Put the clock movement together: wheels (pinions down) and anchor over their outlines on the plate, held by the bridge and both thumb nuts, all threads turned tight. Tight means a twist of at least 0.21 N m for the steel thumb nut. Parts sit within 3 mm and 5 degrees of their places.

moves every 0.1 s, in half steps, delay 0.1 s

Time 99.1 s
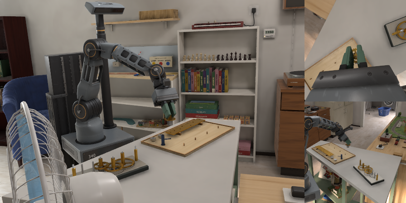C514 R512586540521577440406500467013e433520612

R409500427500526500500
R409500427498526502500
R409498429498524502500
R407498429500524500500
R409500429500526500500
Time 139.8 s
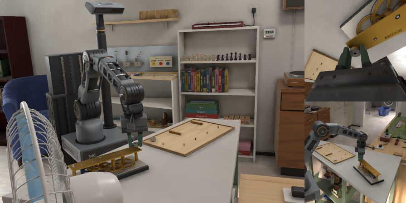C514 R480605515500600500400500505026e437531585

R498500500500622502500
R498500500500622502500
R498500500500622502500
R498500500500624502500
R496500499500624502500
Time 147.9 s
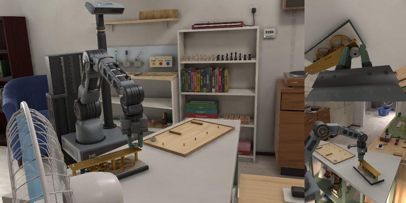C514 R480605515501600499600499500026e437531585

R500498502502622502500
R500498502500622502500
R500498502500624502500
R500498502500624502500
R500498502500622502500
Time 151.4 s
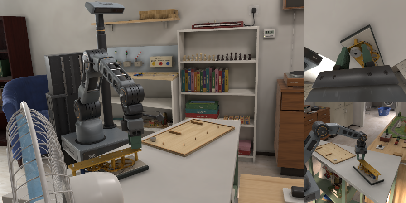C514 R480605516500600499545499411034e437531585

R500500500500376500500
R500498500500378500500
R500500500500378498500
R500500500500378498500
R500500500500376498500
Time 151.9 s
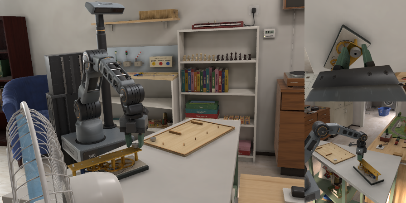C514 R480605516500600500600500500034e437531586

R500500500500378500500
R500500500500378500500
R500500500500378500500
R500500500502376498500
R500500500502376498500
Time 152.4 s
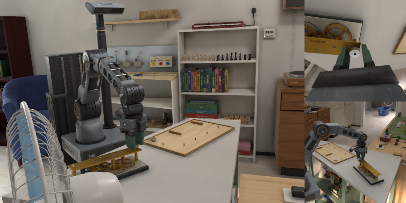C514 R480605516500600499544500590034e437531585

R500500500500378498500
R500500500500378500500
R500500500500378500500
R500500500500378498500
R500498500500378498500
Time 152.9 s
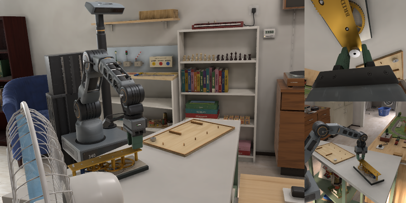C514 R480605516500600500440500580034e437531585

R500498500500376498500
R500500500500378498500
R500500500500378498500
R500500500500404500486
R500500500500452500500
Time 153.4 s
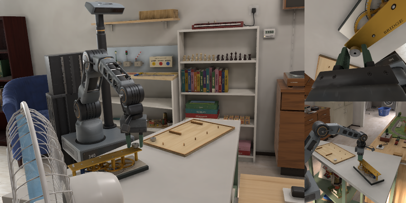C514 R480605516500600500401500483034e437531585

R500500500500486500500
hold
hold
hold
hold
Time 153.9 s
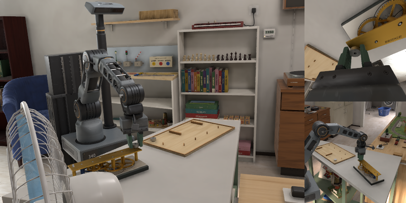C514 R479605516500600500404500471027e437531585

R500500500500500500492
R500500500500526500500
R500500500500574500500
R500500500500610500500
R500500500500622502500
R500500500500622502500
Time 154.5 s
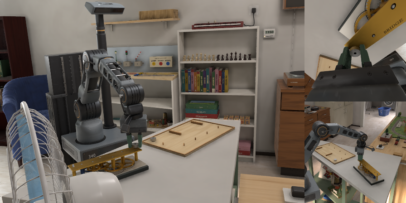C514 R480605516501600500403501526026e437531585

R500500500500622502500
R498500500500622502500
R498500502500624502500
R498500502502624502500
R498500502502622502500
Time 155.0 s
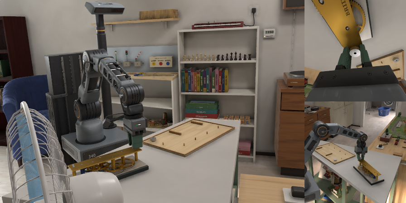C514 R480605515501600499480501598026e437531585

R498500502502622502500
R497500504502622502500
R497500504502622502500
R497500504502624502500
R497500504502624502500
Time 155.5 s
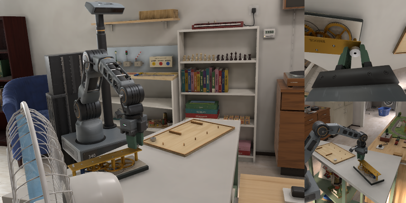C514 R480605515501600499579500562026e437531585

R497500504502622502500
R499498506502622502500
R499498506502624502500
R499498506502622502500
R499498504500622502500
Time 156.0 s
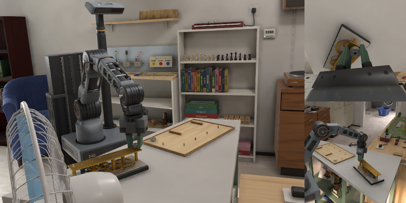C514 R479605515500600499590499457026e437531585

R501498504500622502500
R501498504500624502500
R501498504502624500500
R501498504500622500500
R502498502500622500500
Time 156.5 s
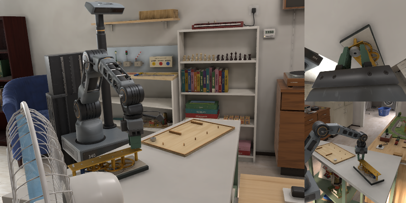C514 R479605515500600500502500400026e437531585

R502498502500624500500
R502498502500596500500
R502498502500548500500
hold
R502498500500502500500
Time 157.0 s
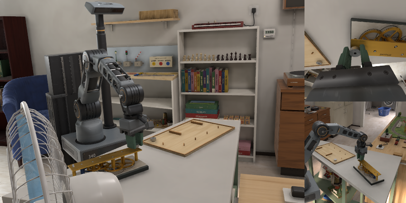C514 R479605515501600500432500427026e437531586

hold
hold
R500498500500498500510
R500498500500498500508
hold
hold
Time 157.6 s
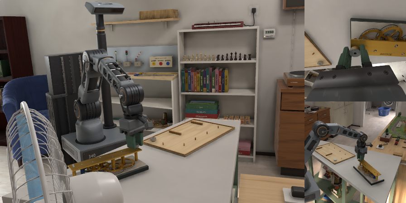C514 R479605515501600500432500427034e437531586

hold
hold
R500500500500474500500
R500500500500428500500
R500500500500392500500
R500500500500378500500
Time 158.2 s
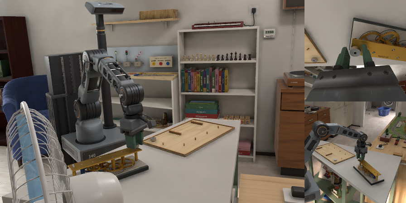C514 R479605515500600500459500409034e437531585

R502500502502376498500
R502500502502378498500
R500500500500378498500
R500500500500378498500
R500500500500378500500
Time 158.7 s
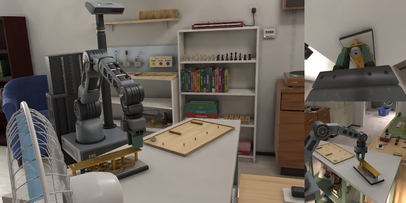C514 R480605516500600500564500423034e437531585

R500502500500376500500
R500500500500378498500
R500500500500378498500
R500500500500378498500
R500500500500376500500
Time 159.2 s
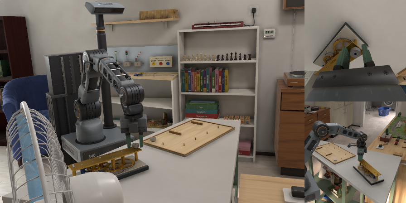C514 R480605516500600500597500522034e437531586

R500500500500376500500
R500500500500378500500
R500500500502378498500
R500500500502378498500
R500500500500378498500
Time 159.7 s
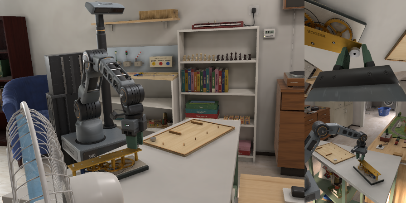C514 R480605516500600500523500597034e437531585

R500500500500378498500
R500500500500376500500
R500500498500376500500
R500500500500378498500
R500500500500378498500
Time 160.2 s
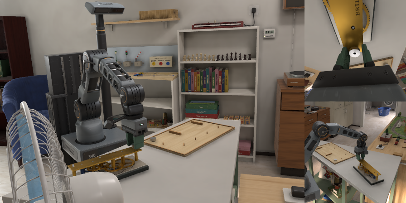C514 R480605516500600500423500564034e438531585

R500500500500378498500
R500500500500378498500
R500500500500404498486
R500500500500450500500
hold
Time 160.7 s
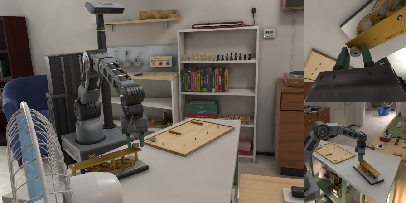C514 R480605516500600500404500473034e438531585

hold
hold
hold
R500500500500526500492
R500500500500574500500
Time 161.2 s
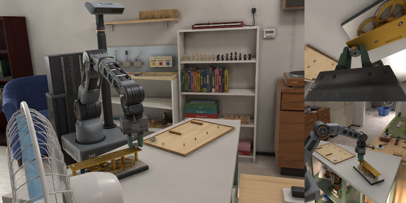C514 R480605516500600500403500477026e438531585

R500500500500610500500
R500500500500620500500
R500500500500622502500
R500500500500624502500
R498500500500622502500
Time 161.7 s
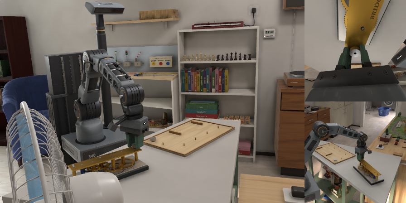C514 R480605515501600500432501573026e437531585

R498500502500622502500
R498500502499624504500
R498500502501624504500
R496500501502622502500
R498500502500622502500
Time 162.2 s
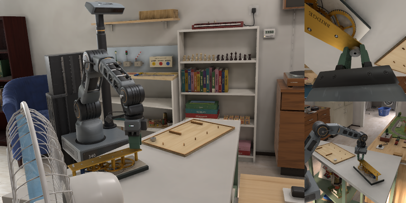C514 R480605515500600499535500594026e438531585

R497500504500624502500
R497500504500624502500
R497500504500622502500
R497500504502622502500
R499500506502622502500
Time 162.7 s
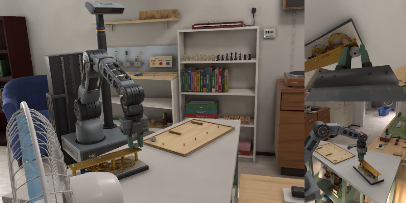C514 R480606515500600499599500511026e437531585

R499498506500624502500
R499498504500622502500
R499498504502622500500
R501498504502622500500
R501498504502622502500
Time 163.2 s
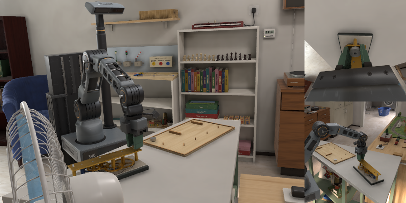C514 R479606515500600499554499416026e437531585

R501498504500622502500
R501498504500624502500
R502498502500624500500
R502498502500622500500
R502498502500596500500
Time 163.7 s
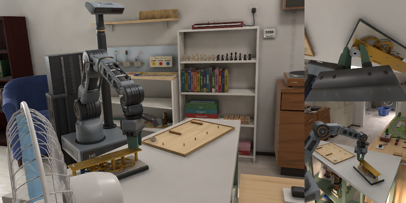C514 R479606515500600500449500414026e437531585

R502498502500550500500
hold
hold
R502498502500498500510
R500498500500498500508
hold
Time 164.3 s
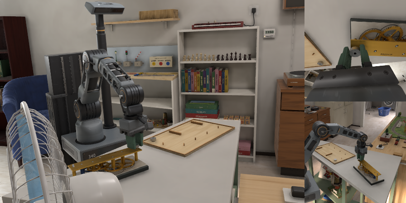C514 R479606515500600500431500427026e437531585

R502498502
R500500500
R500500500
R500500500500494500500
R500500500500458500500
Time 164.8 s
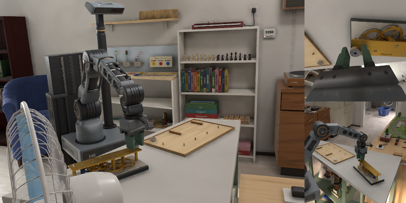C514 R480605516500600500433500426034e437531585

R500500500500416500500
R500500500500396500500
R500500500500392498500
R500500500500390498500
R500500500500390500500
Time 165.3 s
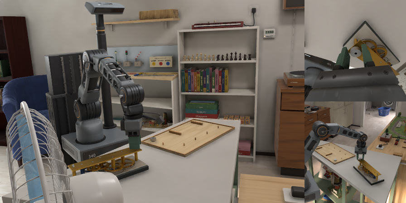C514 R480605516500600500504500400034e437531585

R500500500500392500500
R500500500502392500500
R500500500502392498500
R502500500500392498500
R500500500500392498500
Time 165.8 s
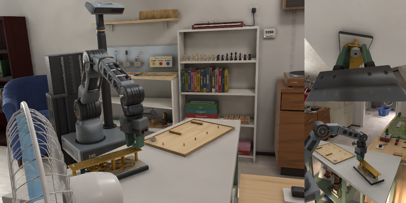C514 R480606516500600500590500456034e437531585

R500500500500392500500
R500500500500392500500
R500500500500392498500
R500500500500392498500
R500500500500398500465
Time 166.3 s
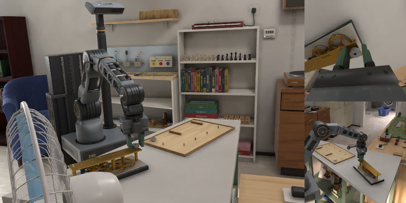C514 R480606516500600500587500550034e437531585

R500500500500434500500
hold
R498500500500496500500
R500500500
hold
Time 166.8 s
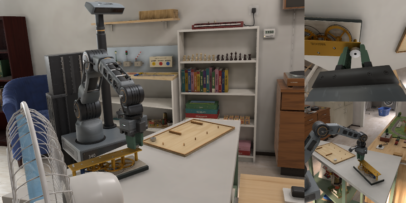C514 R479606515500600499568500573026e437531585

R502500502500508500500
R502500502500542500500
R500500502500578500500
R500500502500598500500
R500500502500604502500
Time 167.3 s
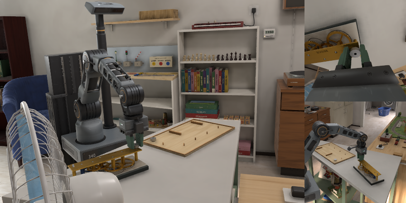C514 R480606515500600499593500536026e437531585

R500500502500606502500
R500500502500604502500
R500500502500604502500
R500500502500604502500
R500500502502604502500
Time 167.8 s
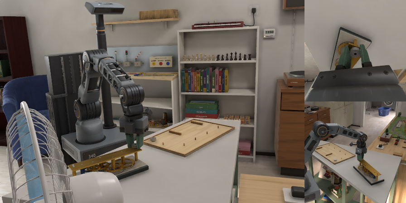C514 R480606515500600499584499446026e437531585

R500500502502602500500
R500500502500590500500
R498500502500576502500
R498500502500560502500
R498500502502548500500
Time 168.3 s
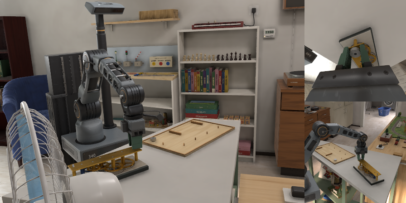C514 R480606515500600499527499404026e438531585

R498500502502538500500
R498500502500530500500
R498500502500518502500
hold
hold
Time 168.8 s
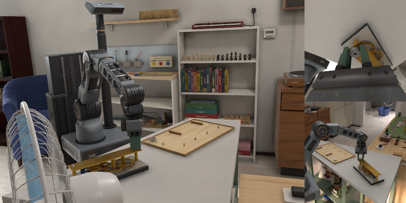C514 R480606515500600499507499400026e438531585

R499500504502502500514
hold
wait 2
R500500500500502500500
hold
hold
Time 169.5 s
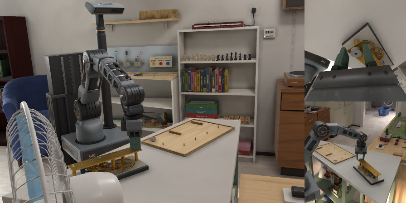C514 R480606516500600500506500400040e438531585

hold
hold
hold
R498500500
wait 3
R500488500
R502472500500498500500
R508448503496488499500
